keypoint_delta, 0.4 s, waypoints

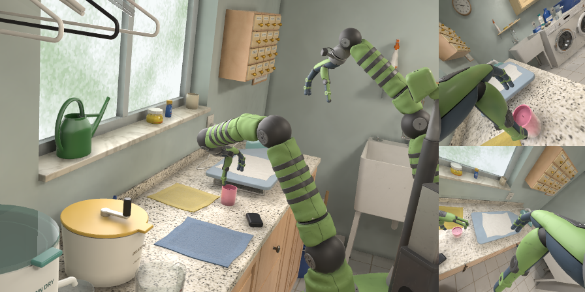R 412 307 1886, 0 100 0, -41 0 91, 118, tips 15 -28 141, 23 110 144, 6 110 144. L 128 665 1898, 20 94 28, -55 34 -76, 97, tips 15 16 143, 23 -96 144, 6 -97 144. Camera 792, 3 28 96, 99 -11 0

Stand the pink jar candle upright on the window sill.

R500500500500501501500500501 L493572508503498503500501495t500497500i500502500m500503500
